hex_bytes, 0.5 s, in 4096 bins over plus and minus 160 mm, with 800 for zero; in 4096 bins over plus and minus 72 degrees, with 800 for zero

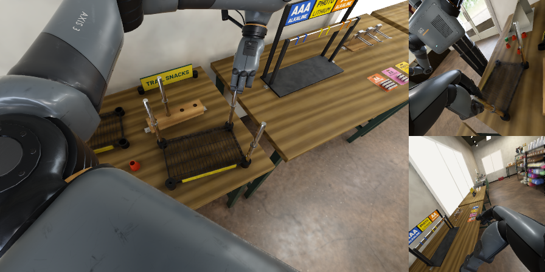R 500 232 134, -26 53 81, 95 0 30, 96, tips 17 -13 122, 29 106 123, 6 107 125, -18 107 121. L 102 405 440, 0 100 2, 22 -2 97, 8, tips 17 -34 124, 25 -60 125, 6 -58 125, -13 -40 66. Base. Camera 643, 0 85 53, 100 0 0

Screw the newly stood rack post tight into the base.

8008008008008008000008008008008008008008008008008008008007FA8008047F07FEA76FFF80E76D7B87FE8447E58008397E08017FD7C7800800800
